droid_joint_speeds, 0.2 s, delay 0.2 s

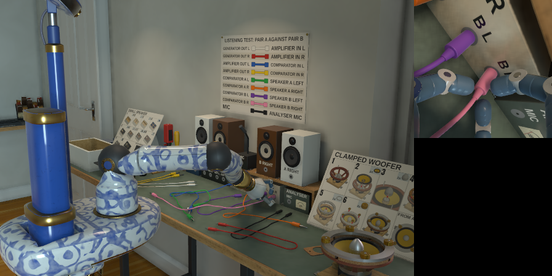R joints -125 -82 -116 99 -156 37 153, 731 -90 31, 84 0 -54, 27 -87 41, 20, tips 0 -19 133, 15 8 132, -15 9 132. Torso joints 524. Base. Camera -592 -1249 642, 63 75 -20, 77 -64 0

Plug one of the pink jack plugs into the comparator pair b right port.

[0.02, 0.01, 0.01, 0.04, 0.00, 0.01, 0.00, 0.84, 0.000, 0.000, 0.005, 0.000, 0.000, 0.000, 0.000, 0.000, 0.000, 0.000, 0.000, 0.000, 0.00]
